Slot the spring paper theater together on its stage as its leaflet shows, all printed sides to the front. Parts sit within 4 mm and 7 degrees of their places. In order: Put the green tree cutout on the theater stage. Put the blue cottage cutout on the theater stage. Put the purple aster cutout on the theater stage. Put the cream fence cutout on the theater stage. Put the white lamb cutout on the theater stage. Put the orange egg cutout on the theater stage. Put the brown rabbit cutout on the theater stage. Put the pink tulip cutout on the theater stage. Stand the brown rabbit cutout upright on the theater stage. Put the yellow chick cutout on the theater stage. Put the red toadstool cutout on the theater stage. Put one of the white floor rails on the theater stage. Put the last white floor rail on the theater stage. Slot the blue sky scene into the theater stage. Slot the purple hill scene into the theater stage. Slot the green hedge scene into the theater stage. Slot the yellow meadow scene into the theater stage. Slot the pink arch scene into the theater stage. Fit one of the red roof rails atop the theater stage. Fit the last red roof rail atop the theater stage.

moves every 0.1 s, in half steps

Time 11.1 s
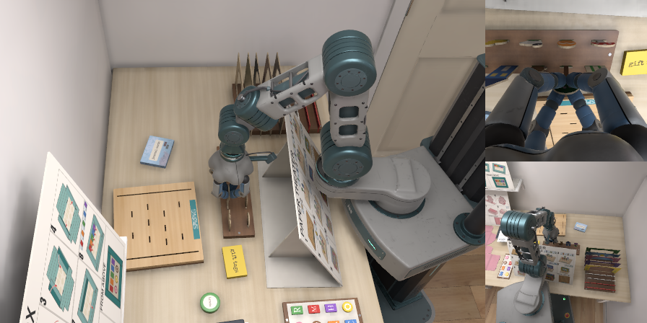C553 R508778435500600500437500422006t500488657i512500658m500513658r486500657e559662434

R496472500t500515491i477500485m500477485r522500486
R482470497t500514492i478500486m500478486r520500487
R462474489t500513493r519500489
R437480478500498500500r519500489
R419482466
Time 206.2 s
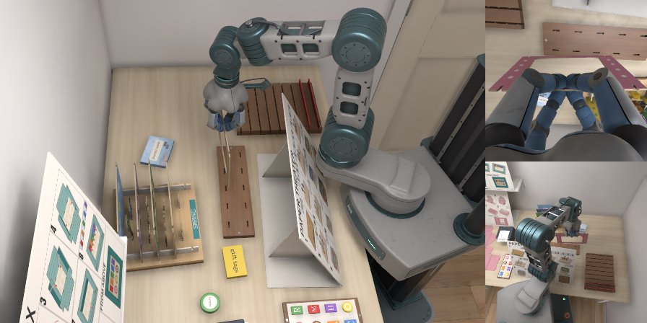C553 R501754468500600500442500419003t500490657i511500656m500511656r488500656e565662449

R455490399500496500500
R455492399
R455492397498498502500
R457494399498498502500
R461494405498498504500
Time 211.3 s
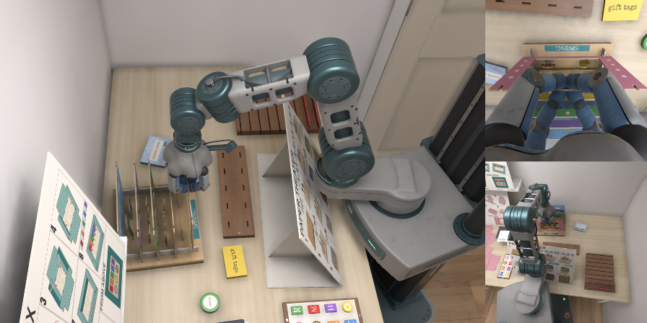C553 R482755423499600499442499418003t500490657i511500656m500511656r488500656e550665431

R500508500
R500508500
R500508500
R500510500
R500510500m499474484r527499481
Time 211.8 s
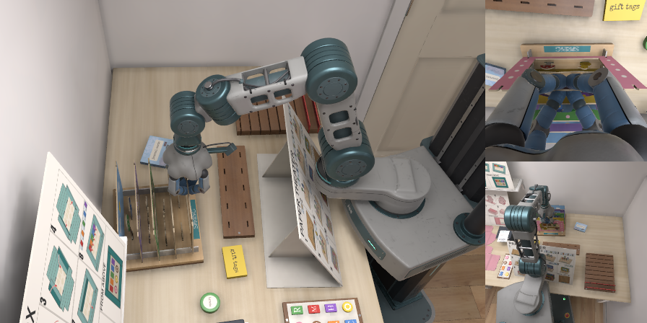C553 R482758423499600499442499418003t500490657i511500656m500511656r488500656e549665431

R500508500
R500508500
R500508498
R500508498
R500508500
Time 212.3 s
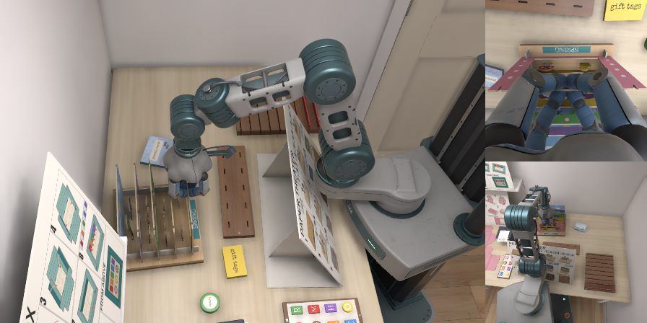C553 R482760422499600499442499418003t500490657i511500656m500511657r488500656e548665431

R498510502
R498512502
R498512500502500498500
hold
R500502498500500500500
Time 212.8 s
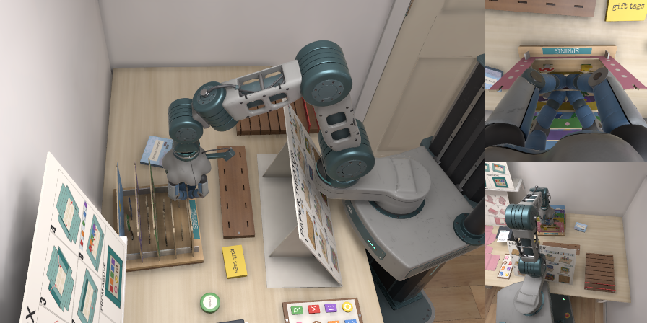C553 R482762422500600500442500419003t500490657i511500656m500511657r488500656e547666430

R500502500
hold
Ri473499481m499474483r527499481
R500500500t500509495i486499491m499486492r515499491
R500498500t500499500i501500500m500500501r501500500
Rt500498500i502500500m500502500r498500500
R500498500t500496500i504500500m500504500r496500500
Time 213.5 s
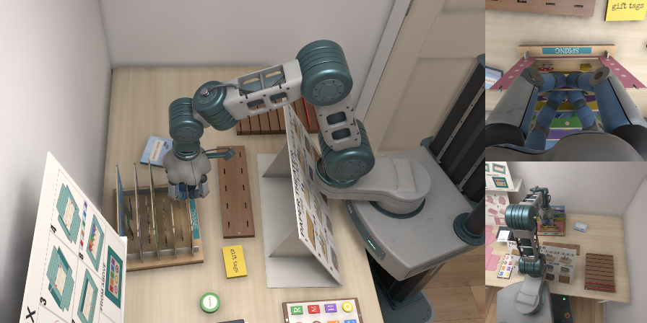C553 R482762422499600500442500419007t500487657i514500657m500513658r486500657e547666430

Rt500489500i510500500m500510500r489500500
Rt500488500i512500500m500512499r488500500
Ri509500501m500509500r491500501
Rt500497500i503500501m500504500r497500501
Rr501500500
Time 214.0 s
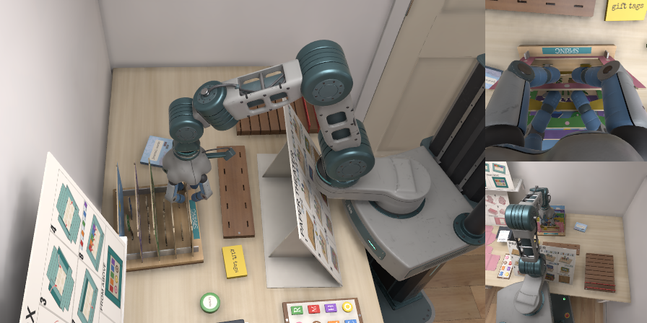C553 R482762422499600500442500419030t500475657i524500657m500524657r475500657e547666430

Rt500501500m500499500
R500490500t500501500r501500500
R500474500
R502462506
R506462514
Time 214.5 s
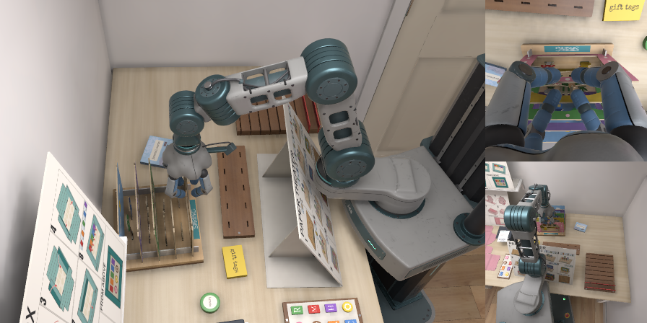C553 R482756423499600500442499419028t500476657i523500658m500523657r476500658e549665431

R513472532t500502499i496500498m500498499r503500498
R521484553t500508496i487500494m500488495r513500494
R530494573t500502499i495500498m500497499r505500498
R538498589500502498500t500507497i488500495m500488495r513500495
R543500595t500512494i482500490m500482490r518500490
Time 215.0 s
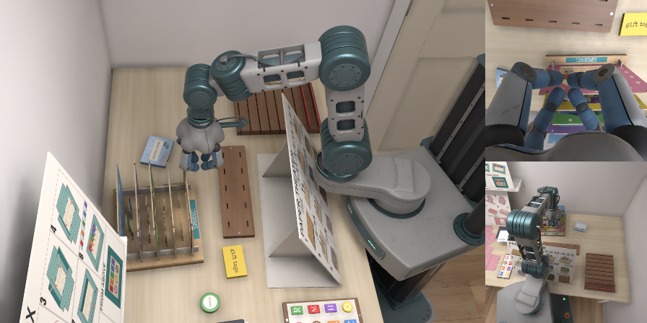C553 R490753441500600500441500419013t500483655i513500653m500515654r487500653e557663438

R545500597t500515492i479500487m500478487r521500487
R547502597500502500500t500495503i506500504m500505503r494500504
R547504597
R549506597t500492504i509500505m500508504r491500505
R551508595502502498500t500496503i508500504m500506504r492500504
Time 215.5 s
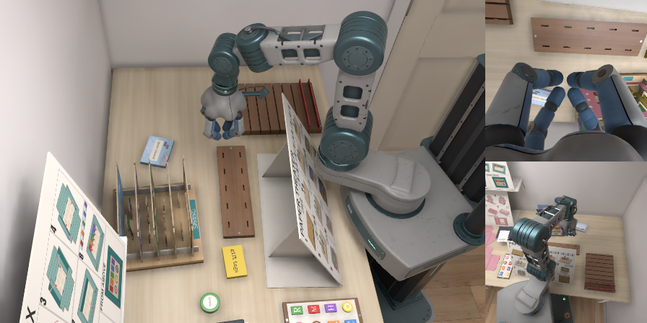C553 R502754467499600499441499420018t500480656i516500656m500517655r484500656e566661448

R553510593
R555512593500502500500
R557514592500504500500m500501500
R558516588i501500500
R562518584
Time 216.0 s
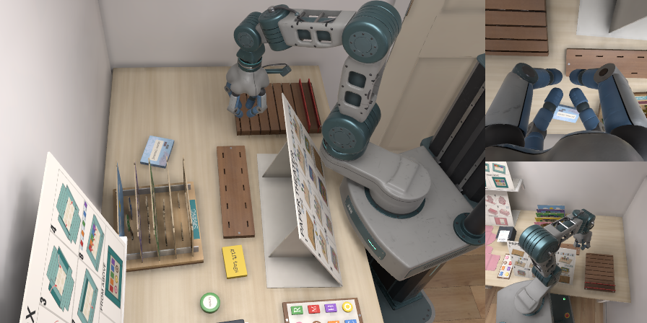C553 R516757489500600499439499421022t500479658i520500658m500520657r480500658e573661457

R568520580
R570522578502502500500
R574524572
R578528568500502498500
R580528566500502500500
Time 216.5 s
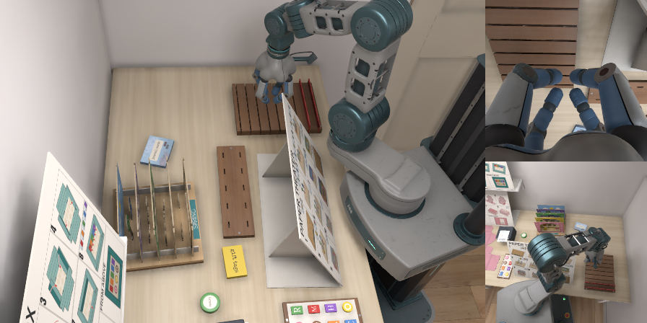C553 R537765510500600499438499422022t500479658i520500658m500520657r480500658e579661466

R582530564502502500500
R584530562504502500500
R582530558504502500500
R580530554504502500500
R571530548504500500500
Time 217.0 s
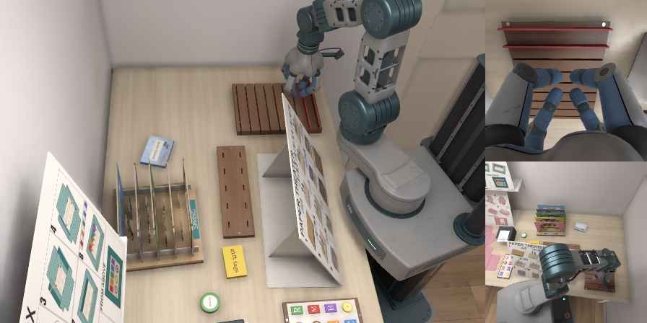C553 R557772525499600501437501422022t500479658i520500658m500520657r480500658e586662475

R559528538504500500500
R541526529
R524526515
R510520508
R502510502
